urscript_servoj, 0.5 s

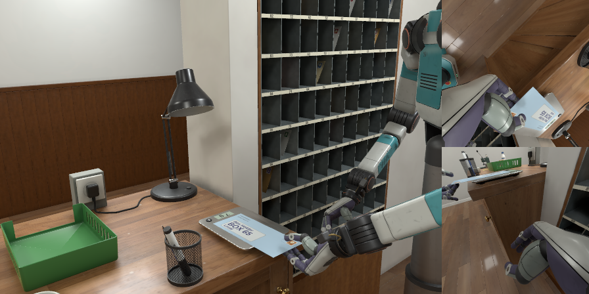R joints -8 37 -50 93 11 -12 73, 264 -55 814, -10 67 -73, 99 0 -14, 30, tips 15 25 122, 21 70 123, 4 71 122, -12 71 120, -28 72 108. L joints 9 59 -56 93 -56 3 -88, 437 240 934, 71 -70 0, -9 -10 99, 19, tips 15 -27 122, 21 -62 123, 4 -61 123, -13 -62 119, -28 -102 98. Torso joints 634. Camera 467 1091 1407, 15 -96 -25, -99 -14 -3
servoj([-0.1422, 0.6410, -0.8729, 1.6254, 0.1841, -0.2118, 1.2682]) # right
rq_move(173) # right
set_thumb([0.015, 0.025, 0.122]) # right
set_index([0.021, 0.070, 0.123]) # right
set_middle([0.004, 0.071, 0.122]) # right
set_ring([-0.012, 0.071, 0.120]) # right
set_little([-0.028, 0.072, 0.108]) # right
servoj([0.1591, 1.0322, -0.9784, 1.6236, -0.9733, 0.0477, -1.5298]) # left
rq_move(202) # left
set_thumb([0.015, -0.027, 0.122]) # left
set_index([0.021, -0.062, 0.123]) # left
set_middle([0.004, -0.061, 0.123]) # left
set_ring([-0.013, -0.062, 0.119]) # left
set_little([-0.028, -0.102, 0.098]) # left
set_torso([0.634])

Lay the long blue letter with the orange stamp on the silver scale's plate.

rq_move(172) # right
set_little([-0.028, 0.073, 0.108]) # right
servoj([-0.1750, 1.2185, -0.6503, 1.8400, -0.9063, 0.0728, -1.5719]) # left
rq_move(112) # left
set_thumb([0.015, -0.009, 0.122]) # left
set_index([0.021, -0.080, 0.123]) # left
set_middle([0.004, -0.080, 0.123]) # left
set_ring([-0.013, -0.080, 0.119]) # left
